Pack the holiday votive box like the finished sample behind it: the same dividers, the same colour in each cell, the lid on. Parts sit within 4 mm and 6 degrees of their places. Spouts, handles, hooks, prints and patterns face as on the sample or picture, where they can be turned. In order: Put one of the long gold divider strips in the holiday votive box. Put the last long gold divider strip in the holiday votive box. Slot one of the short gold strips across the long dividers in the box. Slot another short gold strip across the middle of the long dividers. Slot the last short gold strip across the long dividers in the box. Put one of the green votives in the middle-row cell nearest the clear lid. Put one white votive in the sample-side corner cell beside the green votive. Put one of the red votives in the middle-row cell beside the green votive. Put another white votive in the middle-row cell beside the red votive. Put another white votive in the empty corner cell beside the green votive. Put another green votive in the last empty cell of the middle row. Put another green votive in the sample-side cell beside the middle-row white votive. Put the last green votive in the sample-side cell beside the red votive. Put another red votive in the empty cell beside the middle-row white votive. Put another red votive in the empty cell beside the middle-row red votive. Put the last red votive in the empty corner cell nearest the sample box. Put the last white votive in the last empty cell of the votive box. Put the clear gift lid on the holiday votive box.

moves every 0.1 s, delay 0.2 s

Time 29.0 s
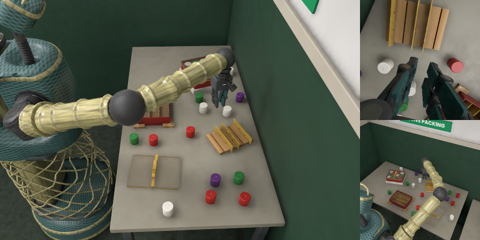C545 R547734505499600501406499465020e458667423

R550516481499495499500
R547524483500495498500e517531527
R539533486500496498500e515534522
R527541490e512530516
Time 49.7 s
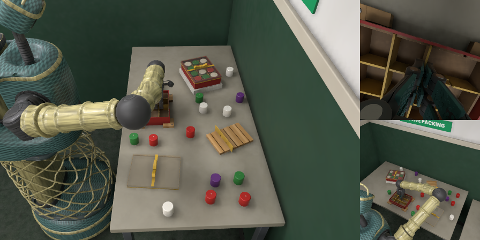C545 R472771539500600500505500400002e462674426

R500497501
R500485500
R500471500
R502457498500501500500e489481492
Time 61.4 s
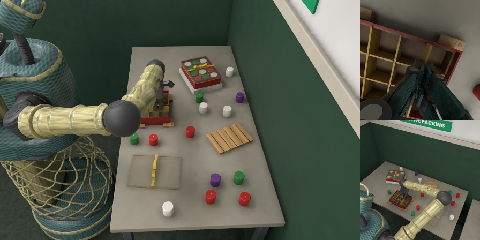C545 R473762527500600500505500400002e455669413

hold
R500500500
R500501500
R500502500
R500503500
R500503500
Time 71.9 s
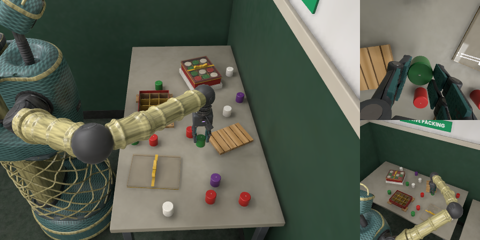C545 R521750469501600500400501496041e437667386

R460500538e501489510
R461500539e503489512
R461501539e504489514
R460501539e504488516
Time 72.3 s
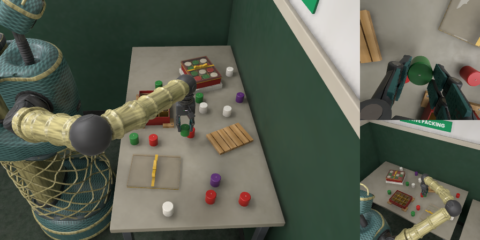C545 R506750483500600500400500496041e437662389

R460500539500499500500e504487519
R461499538e505487521
R461500538e506488523
R462500537e506487524
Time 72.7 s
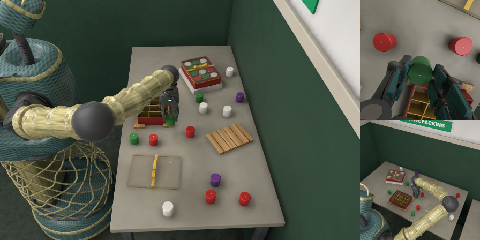C545 R487750502501600499400501495041e438656396

R464500535e506488524
R472500528
R480500519
R490500509
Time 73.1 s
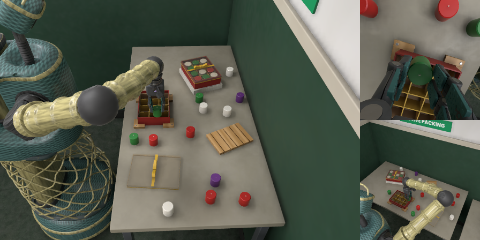C545 R471750517501600499400501495041e441650407

R497500503
hold
hold
hold
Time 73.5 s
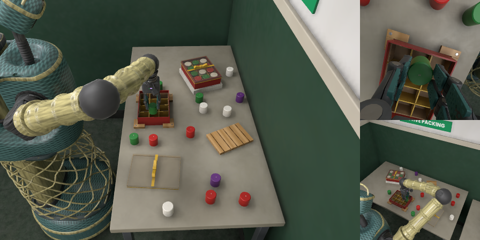C545 R467750521500600500400500495041e441648411

hold
R501505501
R501511501
R501517500e507508502
R500521500e508510502
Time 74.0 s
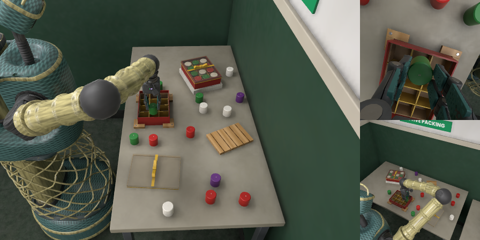C545 R467752521500600500400500495041e442648412

R500522500e508510503
R500521500e508509503
R500517500
R500511500
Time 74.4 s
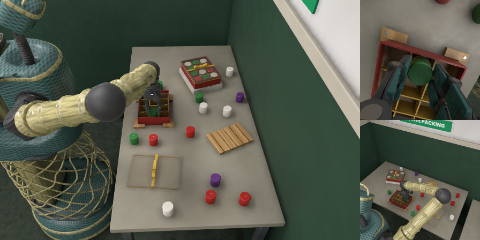C545 R468761521500600500400500495040e445652413

R499506501
R499503501500500500510
hold
hold
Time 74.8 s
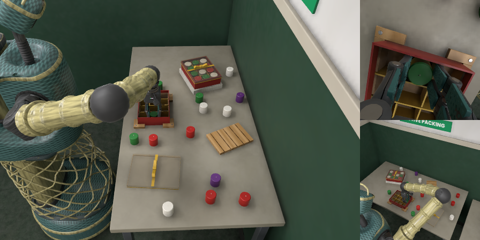C545 R467765521500600500400500495040e447654414

hold
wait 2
R500485499
R500469497500500500512e487488489
R501461488e482488479
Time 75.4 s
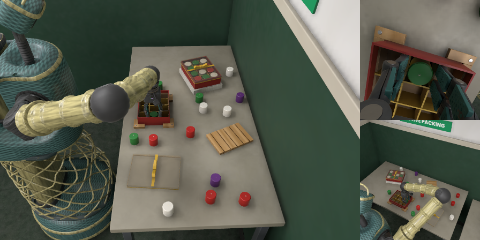C545 R467766521500600500400500495051e447654414

R504464476e478492470
R507476462e476499462
R507490452e476507456
R508500447e476512454
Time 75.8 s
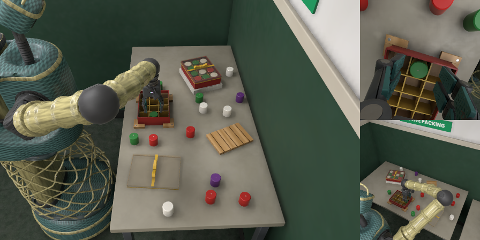C545 R468751515500600500400500495063e440650406

R508505446e475515455
R508506447e475516458
R508506447e474517460
R508506447e473518461
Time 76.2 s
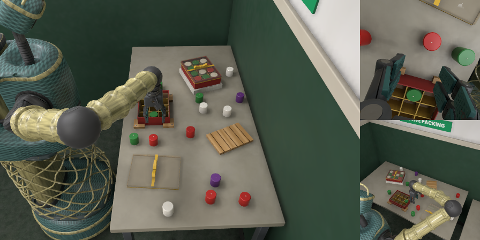C545 R472749493500600501400500495063e429654386

R508507446e472519463
R509506447e472520466
R509506447499501500500e471520468
R509505447e471520470
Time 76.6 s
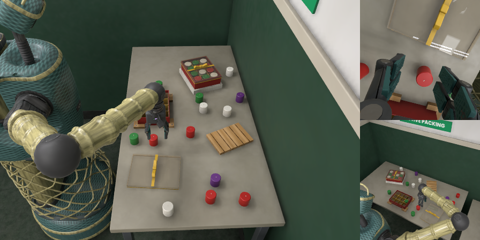C545 R476752470500600501400500495063e417663369

R508506446e471521472
R508506447e471520475
R509506447e472521477
R510505446e473521479
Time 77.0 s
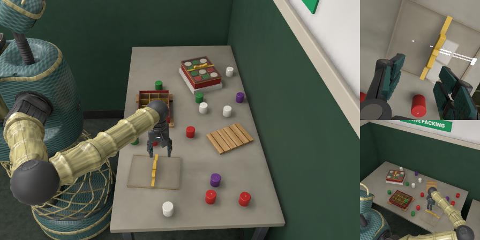C545 R480754447500600501400500496063e404672355

R509506446e475520482
R509506447e476518484
R509506447e478518486
R508506448e479518487
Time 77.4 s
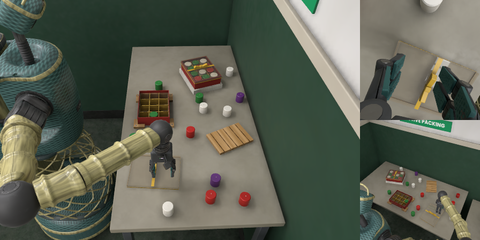C545 R483757423500600501400500496063e392682346

R508505451e483516490
R507504460
R505503472
R503501486
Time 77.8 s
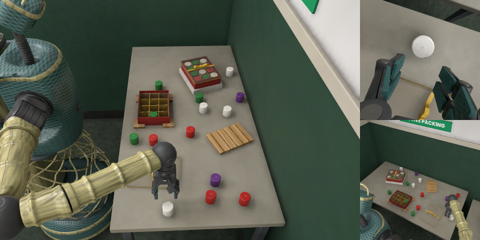C545 R487759401500600501400500496063e383689340

hold
hold
hold
R501506501
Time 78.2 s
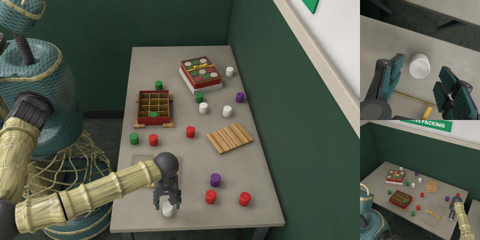C545 R488760393500600500400500496063e381691339

R501513501
R501514501
R500510501
R500505501
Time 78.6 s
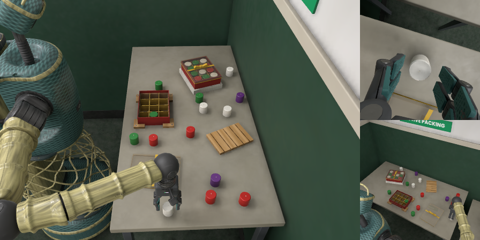C545 R489763393500600500400500496063e382692339

R500502501
hold
R499499501500500500468
hold
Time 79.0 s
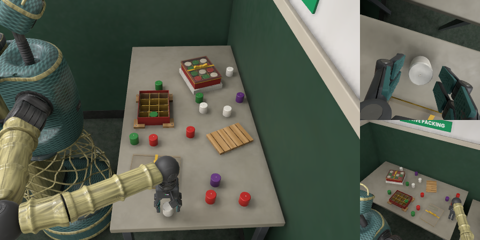C545 R489766393500600500400500496063e382692339

R500499501
hold
R500498501
R500487504
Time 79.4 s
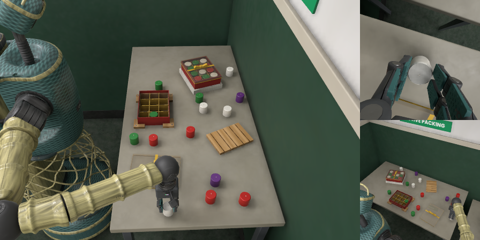C545 R489766393500600500400500496041e382692339

R499475509
R498470523e507489505
R497473538
R497480547
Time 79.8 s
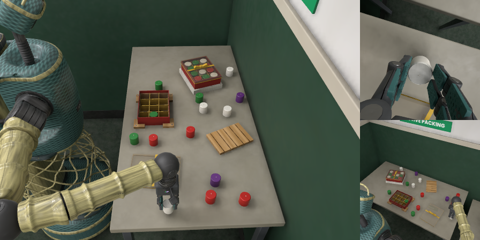C545 R489761395500600500400500496040e382690339

R497486551
R497492552e524482515
R497495553
R497497553
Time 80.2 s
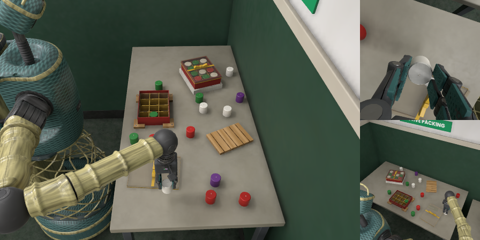C545 R487752413500600499400500496040e389682344

R496496554
R496497553e528482523
R497497553e529484524
R498497552e529483526
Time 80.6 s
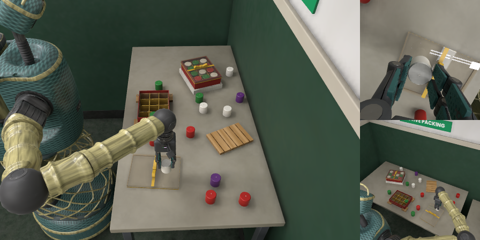C545 R486751433500600499400500496040e401672353

R497497553e529482529
R496497554e529483531
R497497554e528483532
R497496553501499500500e528484535
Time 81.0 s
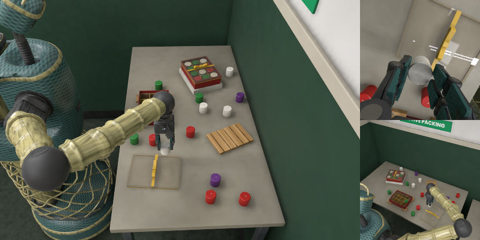C545 R484749456500600499400500496040e414664365

R497496553e527485536
R497496553e526486538
R497497553e525487539
R497498553e525489541
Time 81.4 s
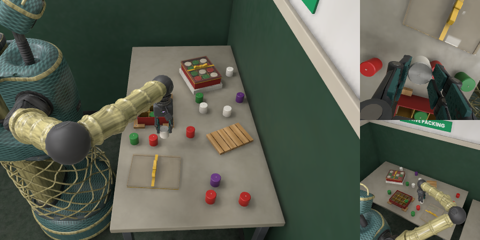C545 R482748482500600500400500495040e426657381

R498499552e524490542
R498500551e522492542
R497503547e520495539
R498507535e516499530
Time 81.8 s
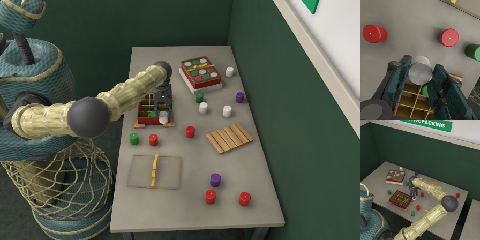C545 R481747505500600499400500495040e437652399

R499509521e511501519
R500506509e505502508
Re501501501
hold
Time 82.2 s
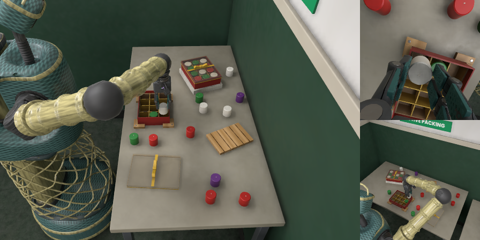C545 R480750520500600500400500495040e444650413

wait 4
R500500500
hold
hold
hold
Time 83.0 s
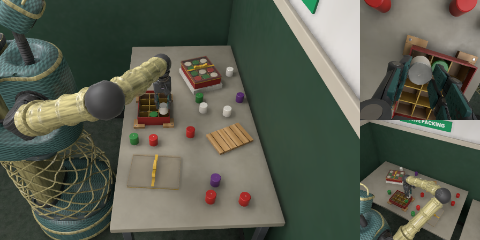C545 R480750521500600500400500495040e444651413

R500505500
R500511500
R500514501
R500514501
R499515500e505507501
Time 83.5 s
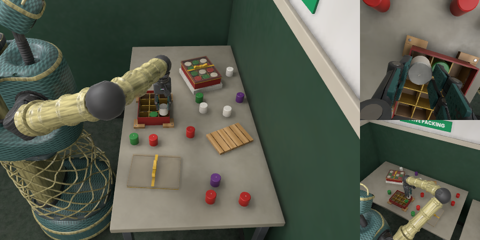C545 R480753521500600500400500495040e445651414

R499515500e506508501
R500513500e504506501
R500509501e503504502
R499506501e502503501
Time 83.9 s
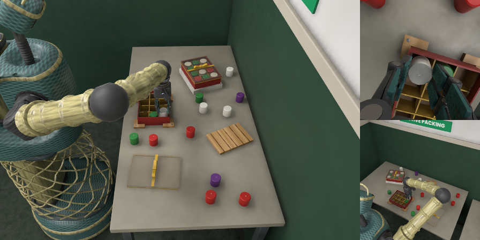C545 R480759521500600500400500495040e447654415

R500503500500501500510
hold
hold
hold
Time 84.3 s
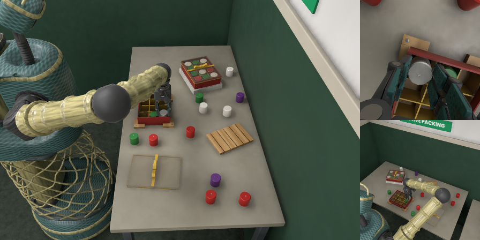C545 R480762521500600500400500495040e448655415

hold
hold
R501490497
R503480492500500500512
R509481477e488497478
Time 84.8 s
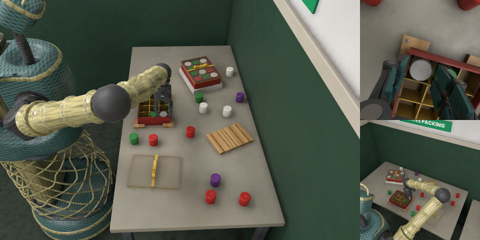C545 R480762521500600500400500496051e448655415

R516488463e486505467
R521495453500500500500e485510462
R523498450e484511463
R522501450e484511465
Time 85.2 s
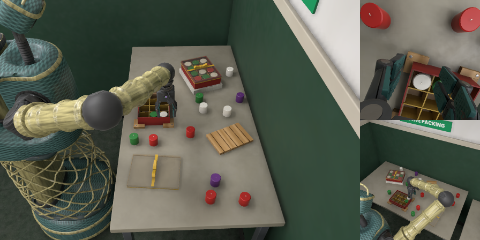C545 R484755512500600500400500496063e443654406

R522502451e484511468
R522503450e485512470
R523503449e485513471
R523503450e485513474
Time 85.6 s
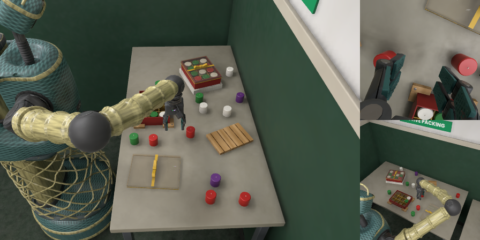C545 R495756487500600501400500496063e436660390

R522503450e485513476
R522502451e486512478
R522502451e487511480
R522503451e488511482
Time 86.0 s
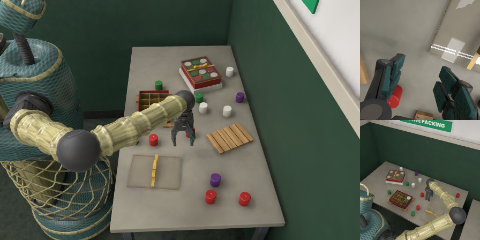C545 R505757465500600501400500496063e430666378

R522503450e489512483
R523502450e490512485
R522502450e492512487
R522502451e493511489
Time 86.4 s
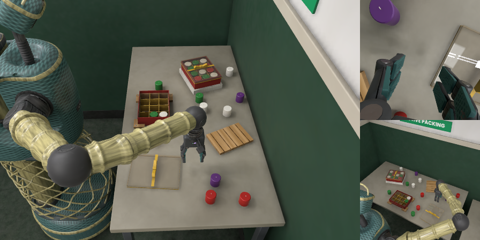C545 R515758443500600501400500496063e424671370

R522502451e494509491
R522503451e497510493
R521503454e499509495
R517502463e500507497
